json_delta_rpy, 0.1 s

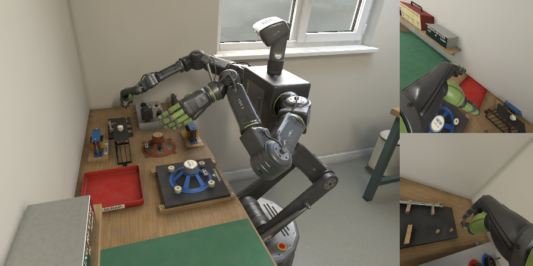R 652 -470 88, 29 -13 -95, 83 -46 31, 0, tips 15 36 125, 16 57 126, 7 44 66, -10 41 59, -22 40 54. L 498 172 323, 66 -51 -56, -61 -79 1, 96, tips 15 12 123, 21 -106 124, 4 -106 125, -13 -107 122, -28 -104 102. Base. Camera 624 978 698, -24 -84 -49, -96 27 2

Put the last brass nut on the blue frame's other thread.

{"right": {"position": {"x": 0.2, "y": 0.8, "z": 4.8}, "rotation": {"roll": -0.7, "pitch": -2.3, "yaw": 0.3}}}
